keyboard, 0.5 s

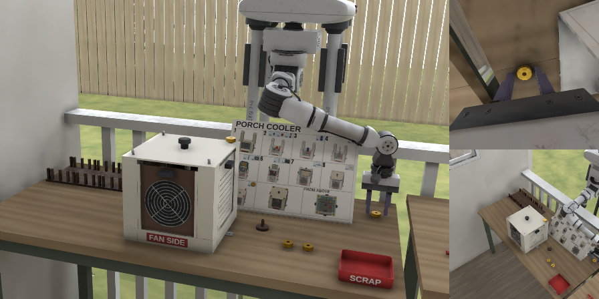R 507 634 1494, 0 100 0, -96 0 27, 44. Base. Camera 658, 1 29 96, 100 -3 0

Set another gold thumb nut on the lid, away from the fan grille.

> f7 x21
